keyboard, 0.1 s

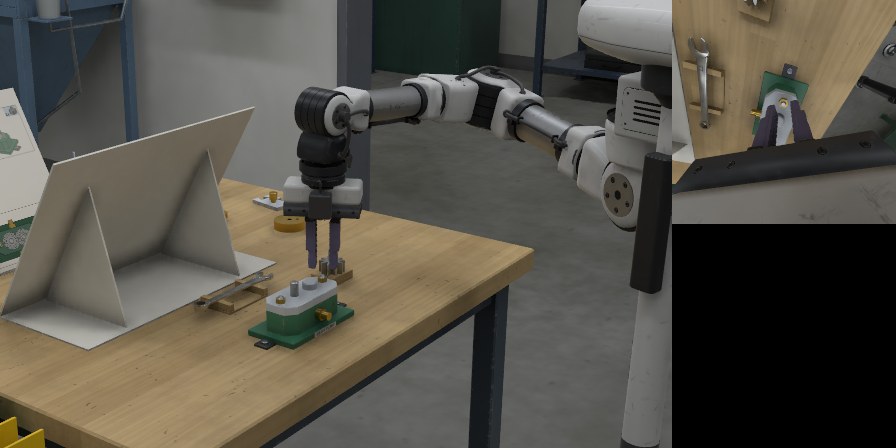R -17 594 1551, 0 100 0, 99 0 -11, 20. Base. Camera 683, 0 33 94, 100 0 0

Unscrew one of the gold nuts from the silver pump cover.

> f5
